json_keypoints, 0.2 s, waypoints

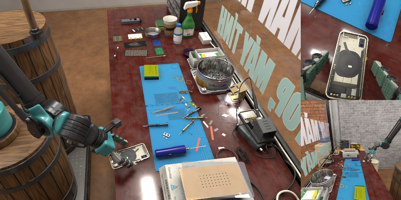R 416 505 27, -12 57 -81, 98 21 0, 92. Camera 954 514 802, -72 10 -69, 15 99 0
{"arm": {"points": [430.8, 436.6, 124.2, 361.2, 492.8, 26.6, 470.7, 516.7, 26.6]}}

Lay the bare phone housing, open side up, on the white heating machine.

{"arm": {"points": [428.9, 437.1, 118.3, 372.9, 496.1, 20.6, 454.9, 514.1, 20.5]}}
